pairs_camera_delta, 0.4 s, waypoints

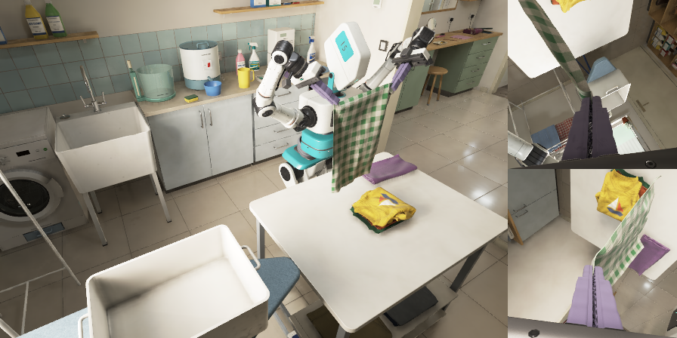R 292 -247 1067, 77 53 36, -40 -3 92, 2. L 557 -329 1181, -54 83 -11, 44 17 -88, 2. Base. Camera 952, -3 -82 -57

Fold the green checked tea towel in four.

R: position x=+0 y=+0 z=+1 rotation rx=+0.2 ry=+0.0 rz=-0.1 grip=-1 | L: position x=+0 y=-3 z=-1 rotation rx=-0.4 ry=+0.2 rz=-0.6 grip=-2 | base forward=+0 left=+0 turn_left=+0.0
